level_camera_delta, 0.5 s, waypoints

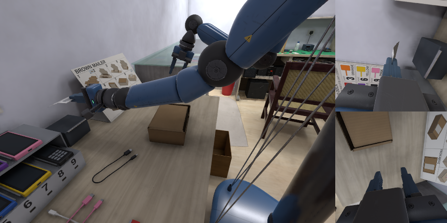R 35 232 769, -34 94 4, -92 -34 20, 45. L -361 244 538, -95 9 29, 9 100 -3, 0. Base. Camera 1266, -2 51 86, 100 3 0

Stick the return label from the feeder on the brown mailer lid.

R500499500500500500500 L499499500500500500499 B496498500
